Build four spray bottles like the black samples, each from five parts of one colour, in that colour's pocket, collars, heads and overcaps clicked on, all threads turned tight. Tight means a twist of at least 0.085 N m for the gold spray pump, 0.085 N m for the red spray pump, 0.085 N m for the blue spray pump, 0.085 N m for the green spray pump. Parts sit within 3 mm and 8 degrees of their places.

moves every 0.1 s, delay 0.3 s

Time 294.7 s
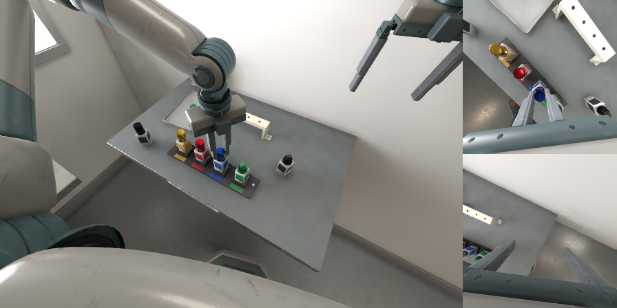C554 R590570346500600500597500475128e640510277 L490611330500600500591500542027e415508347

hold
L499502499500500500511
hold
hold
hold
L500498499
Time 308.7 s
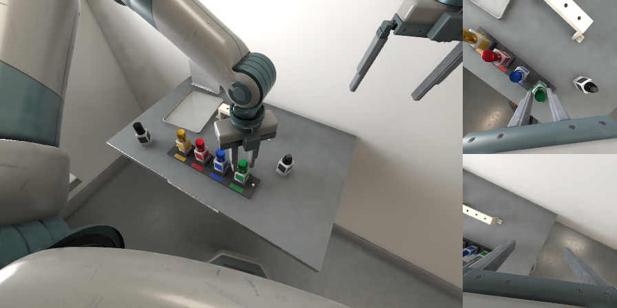C554 R590570346500600500597500475128e639509277 L506613321500600500596500529038e437505349

L499455498500500500534
L496442495e480467481
L493436490
L489437483
L486444478
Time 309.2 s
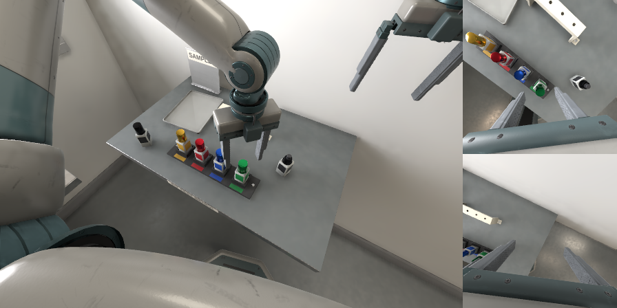C554 R590570346500600500597500475128e639509277 L506603320500600500596500529078e434501346

L485458476500500500500
L486471479
L490482483
L493490489
L496495493
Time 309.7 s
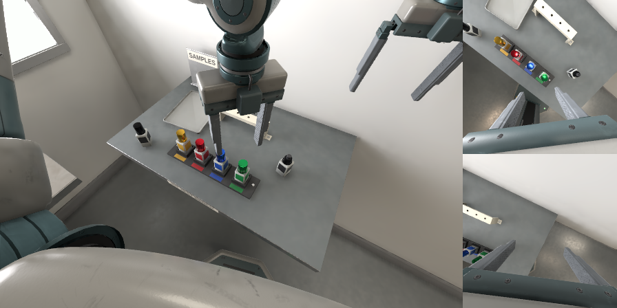C554 R590570346500600500597500475128e640510277 L502581314500600500596500529080e425487337

hold
L498499498
hold
L499499499
hold
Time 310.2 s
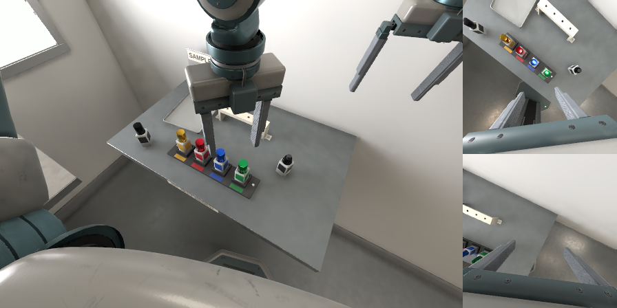C554 R590570346500600500597500475128e639510277 L500577310500600500596500529080e422484334

hold
hold
hold
hold
hold
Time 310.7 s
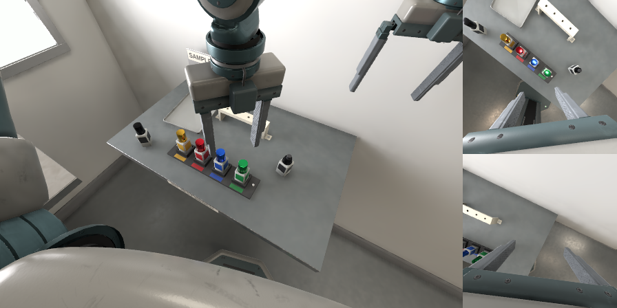C554 R590570346500600500597500475128e639510277 L500577310500600500596500529080e422484334

hold
hold
hold
hold
hold
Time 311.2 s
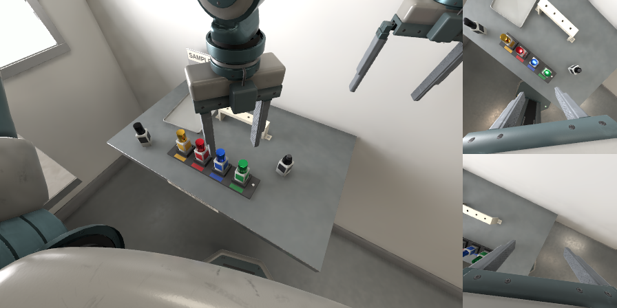C554 R590570346500600500597500475128e639510277 L500577310500600500596500529080e422484334

done
